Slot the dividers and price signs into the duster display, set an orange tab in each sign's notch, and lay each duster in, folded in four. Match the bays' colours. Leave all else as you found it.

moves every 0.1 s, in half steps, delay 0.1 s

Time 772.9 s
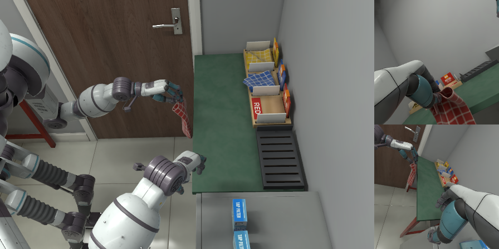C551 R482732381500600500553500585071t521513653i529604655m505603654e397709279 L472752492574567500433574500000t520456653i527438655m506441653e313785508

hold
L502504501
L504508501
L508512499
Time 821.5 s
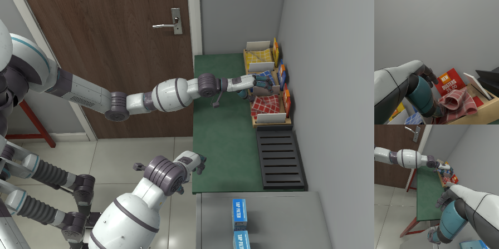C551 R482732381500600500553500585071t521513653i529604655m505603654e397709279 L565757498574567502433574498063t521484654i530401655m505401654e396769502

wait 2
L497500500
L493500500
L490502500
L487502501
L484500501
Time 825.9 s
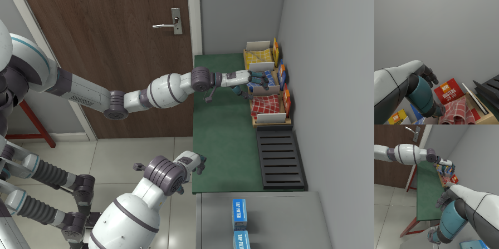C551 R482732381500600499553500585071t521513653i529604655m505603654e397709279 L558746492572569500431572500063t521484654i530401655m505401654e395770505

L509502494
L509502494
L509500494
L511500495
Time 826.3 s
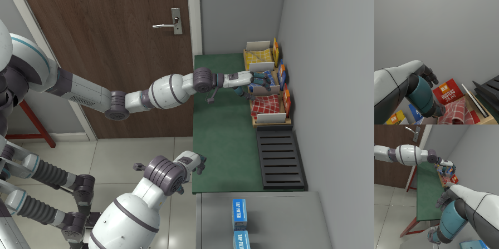C551 R482732381500600499553500585071t521513653i529604655m505603654e397709279 L560747491572569500431572500063t521484654i530401655m505401654e396769504

L511502495
L511502495
L509500494
L509502494
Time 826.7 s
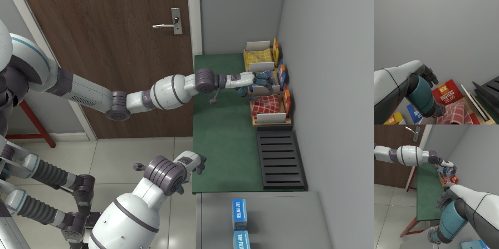C551 R482732381500600499553500585071t521513653i529604655m505603654e397709279 L562747490572569500431572500063t521484654i530401655m505401654e398768502

L509504494
L511502495
L509502494500502500500
L508506496
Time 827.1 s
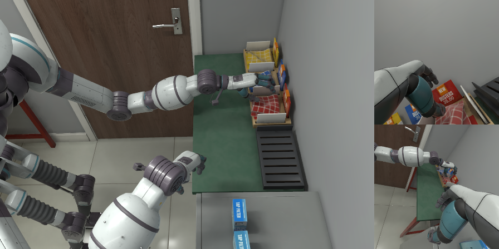C551 R482732381500600499553500585071t521513653i529604655m505603654e397709279 L564747489572569499431572500063t521484654i530401655m505401654e400767501

L507508497
L505510496
L502510497
L501512498
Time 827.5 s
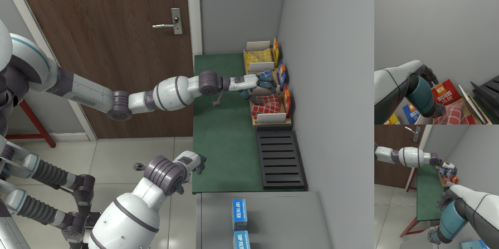C551 R482732381500600500553500585071t521513653i529604655m505603654e397709279 L566749488572570499430572501063t521484654i530401655m505401654e401767501

L503510500
L502510497
L502510494
L502512494
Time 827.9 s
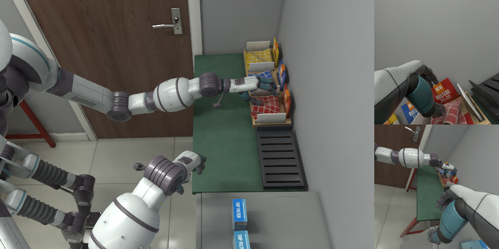C551 R482732381500600500553500585071t521513653i529604655m505603654e397709279 L566751488572569499431572501063t521484654i530401655m505401654e400767500

L502510494
L500508493
L500506493
L500506493
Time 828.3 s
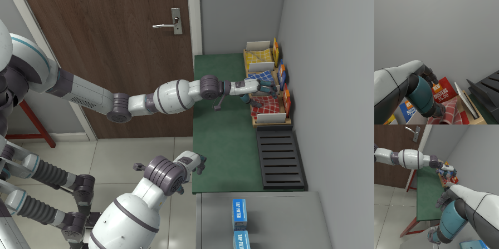C551 R482732381500600500553500585071t521513653i529604655m505603654e397709279 L566754486572569499431572501063t521484654i530401655m505401654e400768499

L501506491
L500508490
L500508490
L500508490
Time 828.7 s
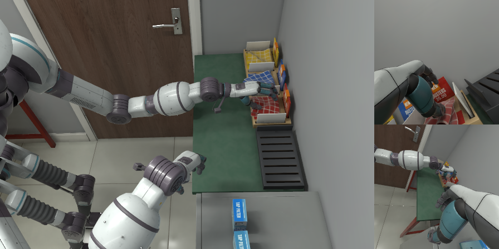C551 R482732381500600500553500585071t521513653i529604655m505603654e397709279 L566755484572569499431572501063t521484654i530401655m505401654e400768497

L500508493
L500508493
L501508496
L501506496
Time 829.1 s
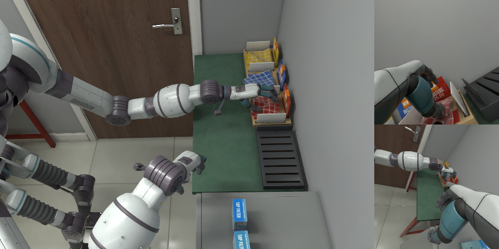C551 R482732381500600500553500585071t521513653i529604655m505603654e397709279 L566757482572569499431572501063t521484654i530401655m505401654e400769495

hold
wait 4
L500500497
L501500496
L500502493
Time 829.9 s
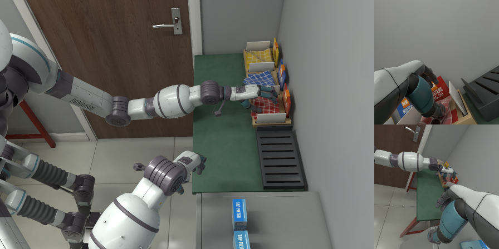C551 R482732381500600500553500585071t521513653i529604655m505603654e397709279 L566757482572569499431572501063t521484654i530401655m505401654e400769494

L500502493500498500500
L500502493
L500500493
L499500494
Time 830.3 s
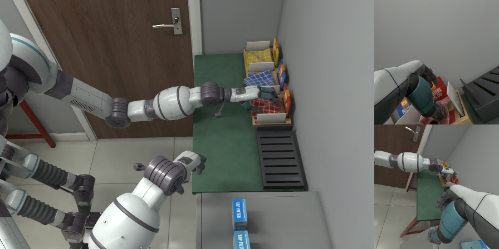C551 R482732381500600500553500585071t521513653i529604655m505603654e397709279 L566758480572569500431572500063t521484654i530401655m505401654e400769492

L501500496
L501502496
hold
hold
